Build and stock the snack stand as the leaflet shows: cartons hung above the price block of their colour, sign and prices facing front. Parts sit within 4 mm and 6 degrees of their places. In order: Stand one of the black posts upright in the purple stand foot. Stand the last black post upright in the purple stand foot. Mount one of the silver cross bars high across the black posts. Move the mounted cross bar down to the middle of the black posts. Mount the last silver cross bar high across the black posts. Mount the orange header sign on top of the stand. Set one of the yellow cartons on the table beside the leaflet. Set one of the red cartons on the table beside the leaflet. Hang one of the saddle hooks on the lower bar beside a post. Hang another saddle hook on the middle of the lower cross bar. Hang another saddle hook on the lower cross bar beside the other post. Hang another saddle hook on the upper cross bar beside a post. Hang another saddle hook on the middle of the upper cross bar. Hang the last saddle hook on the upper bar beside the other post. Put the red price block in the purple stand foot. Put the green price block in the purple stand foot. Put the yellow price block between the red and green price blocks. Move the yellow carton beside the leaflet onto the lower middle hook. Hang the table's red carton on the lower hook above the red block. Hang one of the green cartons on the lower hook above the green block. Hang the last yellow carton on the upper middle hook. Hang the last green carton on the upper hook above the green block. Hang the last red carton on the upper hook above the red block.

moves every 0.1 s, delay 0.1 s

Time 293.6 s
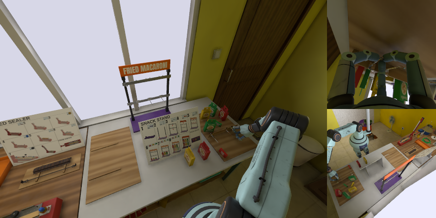C541 R643694395483589542407499464008t500486632i510506632m491506631e606582322

Rt500500501m498500501
Rt500500501m498500501
R500499500
R500498499501500501500
hold
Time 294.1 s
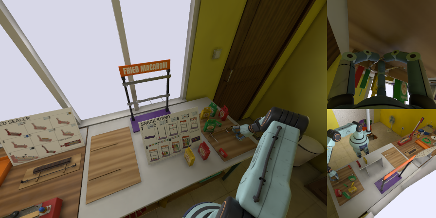C541 R643694395483589542407499464010t500486633i511507632m489506632e606582322

R501500500501500500500
R500501500
hold
hold
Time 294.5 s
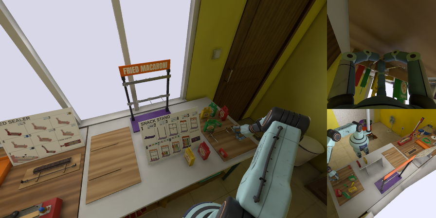C541 R644694395483589543407499464011t500486633i511507632m489507632e607582322

Ri501500501
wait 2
Rt500505500i496498500m504498500
hold
Rt500505500i495497500m504498500
Rt500501499i498499499m501499499
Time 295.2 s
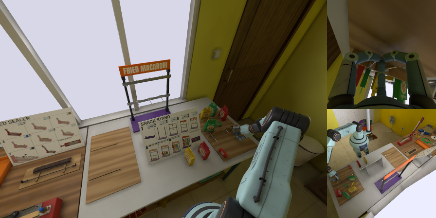C541 R643694395483589543407500464005t500490634i509506634m491506633e607582322

Rt500504496i496497495m504497496
Rt500506495i493495493m507495494
Rt500507495i493494494m507494494
hold
R500500500501500501500t500507495i496495497
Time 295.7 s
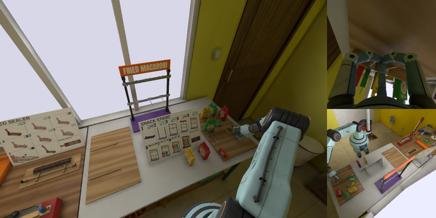C541 R643694395483589543407500464001t500490633i506505631m493506631e607582322

R500500500504500502500m506493495
R500500500506500502500
R500499500505500502500
R501498500504500501500
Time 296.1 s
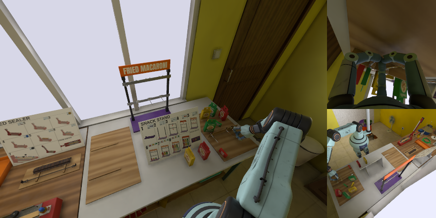C541 R643694395481586547407499464001t500490633i506505631m494505631e608582321

R500498500
R500497500
R500497500
R500497500t500509494i496494497m507497495
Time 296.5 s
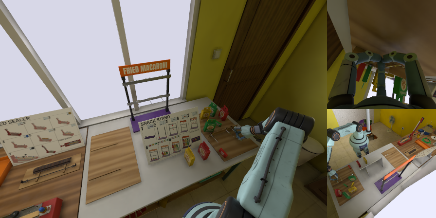C541 R643693395481584550407500464000t500490633i506505631m494503631e608581320

hold
hold
hold
R500501500496500499500
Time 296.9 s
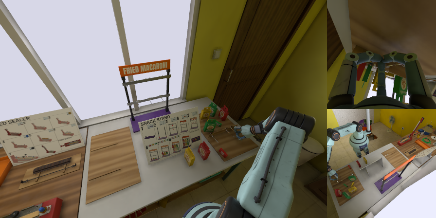C541 R643692395481584550407500464000t500491633i507505632m494503632e608581320

R500503500493500498500
R500504500493500498500
R500504500495500498500i492494494m507496494
R500503500
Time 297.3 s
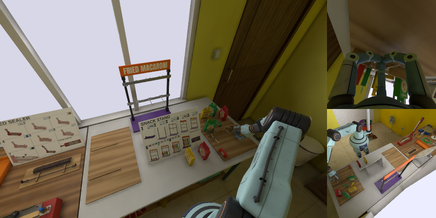C541 R644693395483589543407499465000t500491632i507505632m494503631e607581322

R501502500499500499500
Rt500507495
hold
R500500500
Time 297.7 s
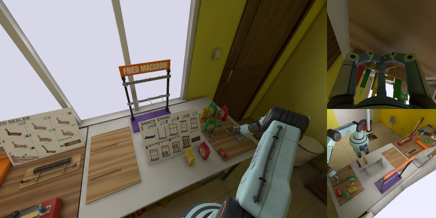C541 R644693395484589542406500465000t500492632i506506632m494504631e606581322

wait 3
Rt500506496i493494494m506497496
Rt500503499i497497498m502499499
Rt500499500i501500500m499500500
Rt500497500i502501500m498501500
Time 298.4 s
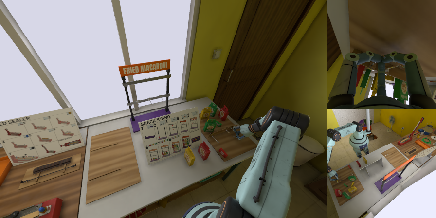C541 R643693395484589542406500465000t500492633i506506632m494504631e606581322

Rt500495500i504502500m496502500
hold
hold
hold
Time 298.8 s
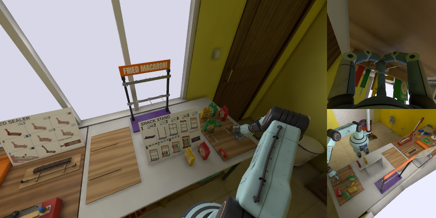C541 R643693395484589542407500464008t500487633i510508632m490505631e606581322

Ri501499500m498501501
Ri501499500
Ri501499500
R500500500498500499500i501500500
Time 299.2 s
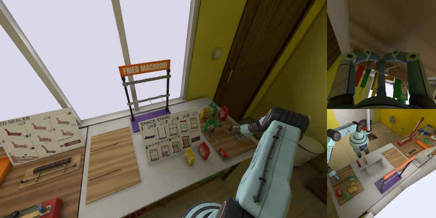C541 R643693395484589542407500464010t500486633i511507632m489506632e606581322

R500501501495500499500
R500501501496500499500
R500502500
hold
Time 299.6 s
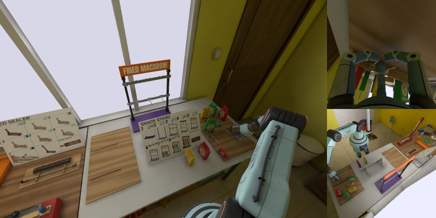C541 R644694395485591537407499464011t500486633i512507632m488507632e605582323

hold
hold
Rt500505500i496497500m504498500
hold
Rt500505500i496497500m504498500
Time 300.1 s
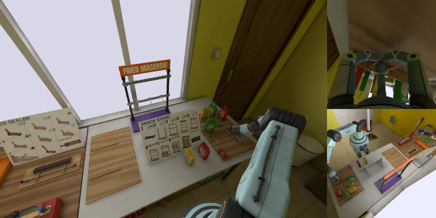C541 R644694395485591537407499464010t500487633i511507632m489506632e605582323

Rt500499500i501500500m504497500
Rt500502498i498498498m501499498
Rt500505496i495496495m504497496
Rt500508495i491494493m506496494
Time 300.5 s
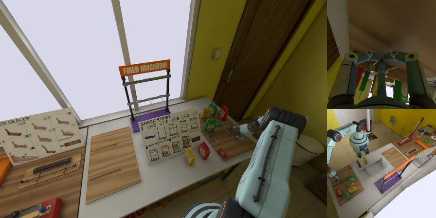C541 R644694395485591538407499464005t500489633i510506633m492505633e605582323

Rt500508495m507495494
Rm506495495
hold
Ri494494495
R499501500503500501500
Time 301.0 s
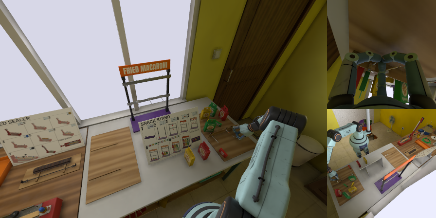C541 R644694395485591538407499464001t500491632i507505631m494505631e605582323

R500500500505500502500
R501499499505500502500
R501498499504500502500m504494496
R500498500
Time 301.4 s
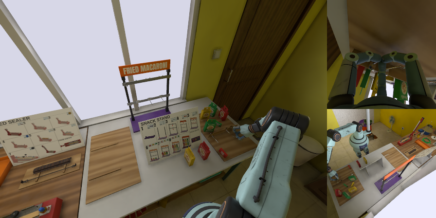C541 R643694395483589543407499464001t500491632i507505631m494505631e606582322

R500497500501500500500
R500496500
R500496500
R500496500
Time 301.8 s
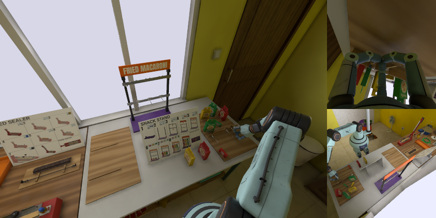C541 R643693395483588544407499464001t500491632i507505632m495505631e607581322

hold
hold
hold
R500500499
R500502499i494493495m503493496
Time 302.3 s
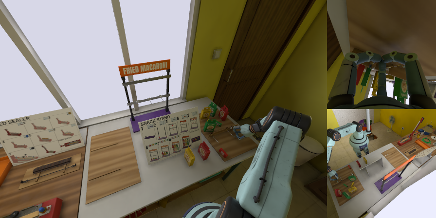C541 R643693395483588544407499464001t500491632i507505632m495505631e607581322

R500502499
R500502500
R500502500
hold
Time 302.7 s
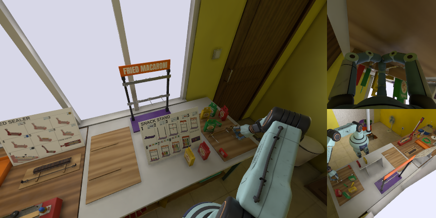C541 R643694395483588544407500464001t500491632i507505632m494505631e607582322

hold
hold
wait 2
R500499500
R500498500
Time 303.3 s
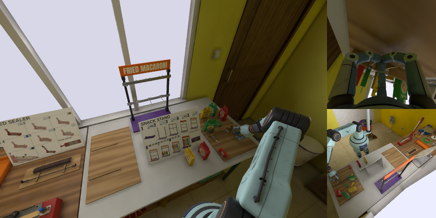C541 R643694395483588544407499464001t500491632i507505632m494505631e607582322

Rm502493497
R500499500
R500499501
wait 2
R501499500
R501500499
R500500499
hold
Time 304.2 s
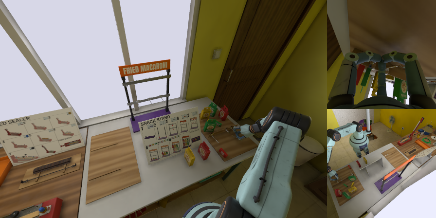C541 R643693395483588544407499464001t500490633i507505632m494505632e607582322

hold
R499500500
hold
R500499500
Rt500508494i495493494m501493496
hold
R500500500
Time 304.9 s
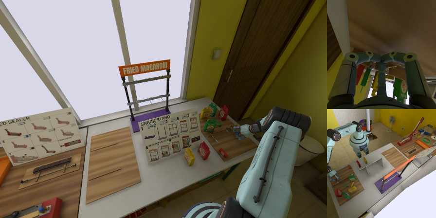C541 R643693395483588544407499464001t500490632i507504632m494505631e607581322

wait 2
Rt500504498i498497498m501496499
Rt500500501i499500500m501500500
Rt500498500i502501500m498501500
Rt500496500i503502500m496502500
Rt500496499i504501499
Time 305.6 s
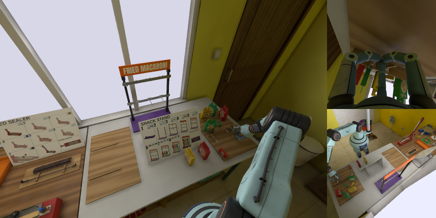C541 R643693395483588544407499464004t500488633i508506632m493506632e607581322

Rm497501500
Ri502501500m498501500
Ri502501501m498501501
Rm498501501
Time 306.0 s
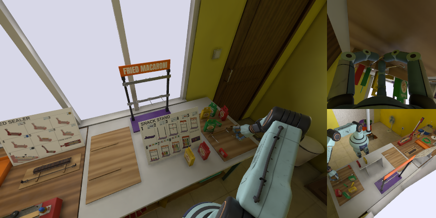C541 R643693395483588544407499464011t500485633i511507632m490507632e607581322

Rm498500501
R500499500498500499500
R500498500493500498500
R500498501492500497500
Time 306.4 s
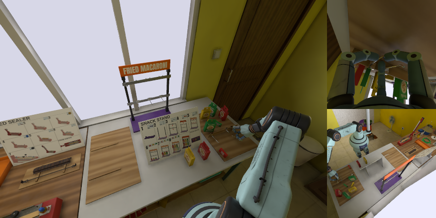C541 R643693395483589542407499464013t500485632i513507632m488507633e606581322

hold
R500501500
R500502499
R500502500
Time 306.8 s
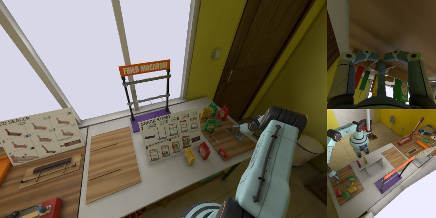C541 R643693395485592537407499464013t500485632i513507632m488507633e605581323

hold
hold
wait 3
R499501499t500505500i496497500m504497500
R499502499
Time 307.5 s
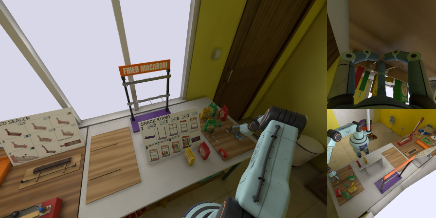C541 R643694395485592537407499464013t500485632i513507632m488507633e605582323

Rt500505500i496497500m505497500
Rt500499500i499500500m505498500
Rt500501499i498499498m502499498
Rt500504497i494497495m504497495
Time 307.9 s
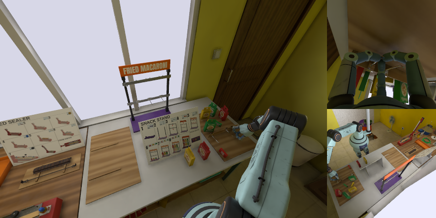C541 R643694395485592537407499464005t500489633i509505633m492505633e605582323

R500500500503500501500t500507495i492495493m506495493
R500500500505500502500i493495495
R501499499506500502500t500504498i496497497m504497496
R501499499505500502500m504497497
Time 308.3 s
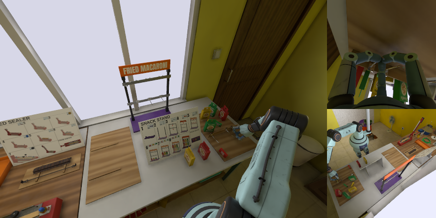C541 R643694395484590540407499464001t500490631i507505630m494505631e606582323

R501498499
R500498500
hold
hold
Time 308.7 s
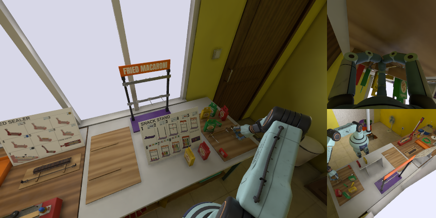C541 R643693395483588544407499464001t500490631i507505631m494505632e607581322

hold
hold
hold
R500499500
R500497500
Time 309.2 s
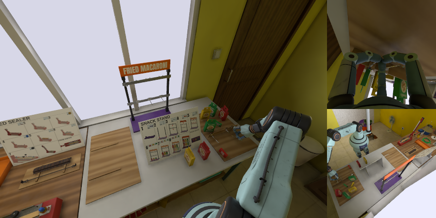C541 R643693395483588544407499464001t500490631i507505631m494505632e607581322

R500494500
R500490500
R500484500
R500477501
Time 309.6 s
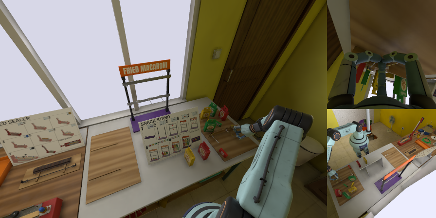C541 R643691395483588544407499464001t500490631i507505631m494505632e606579321

R500469507501500498500
R499460517504500496500
R495456531509500495500
R491457542512500493500
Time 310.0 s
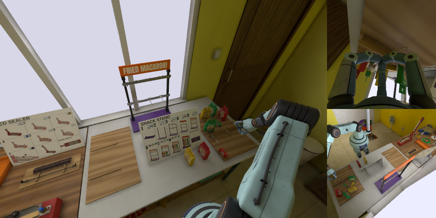C541 R643678399485587547407503465001t500490631i507505631m494505632e603571320

R488459548514500492500
R485460549515501492500t500504498i495496497m504496496
R483459548515502492500t500505498i494495496m505495495
R480458548515503492500t500505497i494495495m506495494
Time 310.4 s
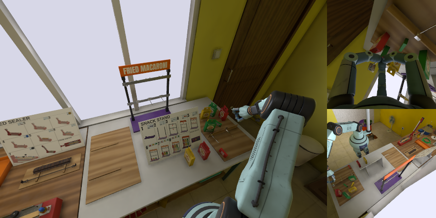C541 R639659419495578563408520467001t500490631i507505631m494505632e595564323

R477457546515504493500
R475457543514505493500i494495495
R474458537512506493500t500505497
R473460533510507494500
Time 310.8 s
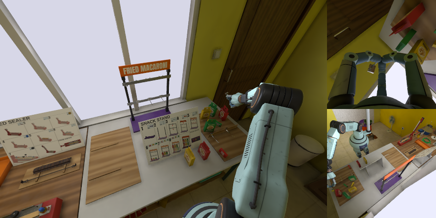C541 R630641439506563578409536478001t500490631i506505631m494505631e585559326

R472464527509507496500
R471466522507507497500
R469470517504507497500
R468471514503507498500
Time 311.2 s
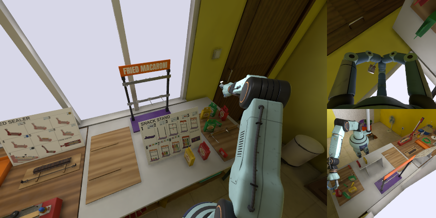C541 R618625451519552583411544492001t500490631i506505631m494505631e574554327

R466476509501506500500
R463478506500506501500
R461482502498506502500
R458485498496505503500
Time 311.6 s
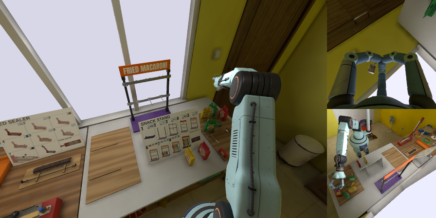C541 R604614455527550582411546502001t500490631i506505631m494505631e564548327

R455488494494503504500
R452491491493502505500
R447492488492500506500
R443493485490499507500
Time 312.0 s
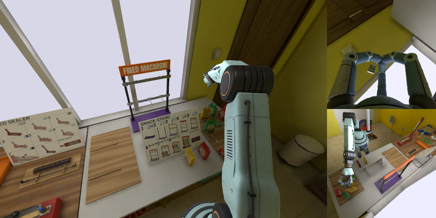C541 R584609453529557577409541504001t500490631i506505631m494505631e554543324

R439494481489497508500
R438495479489496509500
R438494478489494509500
R438495478489493509500
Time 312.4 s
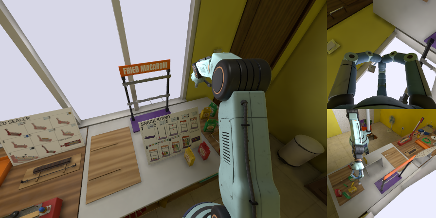C541 R559606445519571568405531495001t500490631i506505631m494505631e545537319

R439494478490492509500
R439493478491491510500
R439491479492490510500
R439490483492489510500
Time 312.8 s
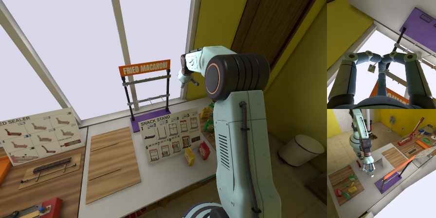C541 R531604435502581559403516481001t500490631i506505631m494505631e539533314

R445492495495489509500
R452496509499491508500
R467501522503495506500
R480505527506498504500
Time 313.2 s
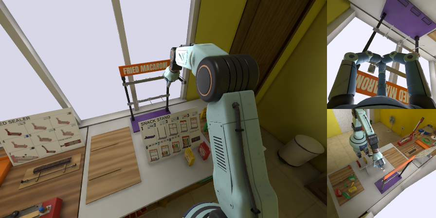C541 R507600432484584552406503466001t500490631i506505631m494505631e533535315

R491505522506499503500
R497502514
R500500506502500501500
R500501502
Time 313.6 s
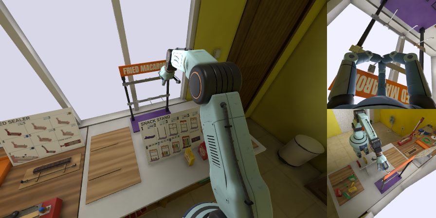C541 R501602440479580556407501464001t500490631i506505631m494505631e531541321

hold
hold
hold
hold
R500501501497501500500
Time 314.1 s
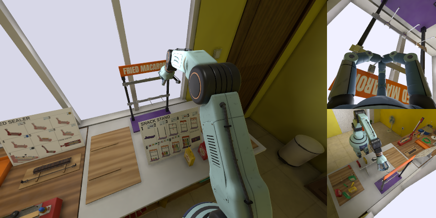C541 R500602441479579557407501464001t500490631i506505631m494505631e531541321

R500501501495502499500
R499502502494502499500
R499502502494502499500
R499504502496502499500
